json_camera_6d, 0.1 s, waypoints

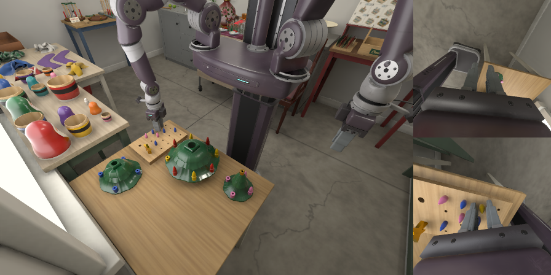R -237 -53 923, -1 71 70, 26 -67 69, 22. L 376 17 528, -2 70 71, -57 58 -59, 22. Base. Camera 1429, 1 -71 -70
{"right": {"position": [-0.237, -0.053, 0.923], "rotation": [-0.966, -0.190, 0.175, 0.258, -0.673, 0.693], "gripper": 0.022}, "left": {"position": [0.376, 0.017, 0.528], "rotation": [0.825, 0.412, -0.388, -0.565, 0.578, -0.589], "gripper": 0.022}, "base": [0.000, 0.000, 0.000]}

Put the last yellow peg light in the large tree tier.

{"right": {"position": [-0.237, -0.053, 0.923], "rotation": [-0.963, -0.196, 0.187, 0.270, -0.672, 0.689], "gripper": 0.009}, "left": {"position": [0.376, 0.016, 0.528], "rotation": [0.824, 0.406, -0.395, -0.566, 0.582, -0.584], "gripper": 0.022}, "base": [0.000, 0.000, 0.000]}
